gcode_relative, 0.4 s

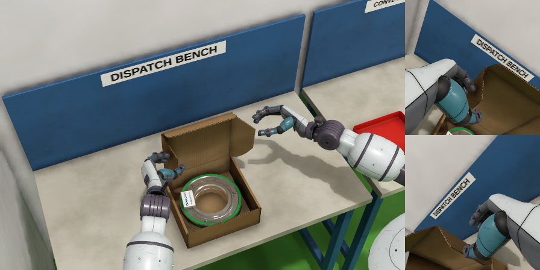R 848 -129 1153, 27 94 -21, 96 -28 -1, 50, tips 21 23 154, 30 93 155, 6 94 154. L 831 229 1161, 38 -82 -43, -90 -43 1, 49, tips 21 -22 153, 29 -90 154, 6 -94 154. Base. Camera -230 619 2610, 59 -28 -76, -45 -89 -2

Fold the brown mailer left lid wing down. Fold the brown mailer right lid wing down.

T1 G91 G1 X16.4 Y-1.2 Z-1.9 A1.4 B-0.7 C8.1 S50.3
T2 G91 G1 X-0.8 Y4.5 Z0.1 A0.0 B0.0 C-5.5 S48.6
T2 M100 (index) 0.2 -2.1 -0.3
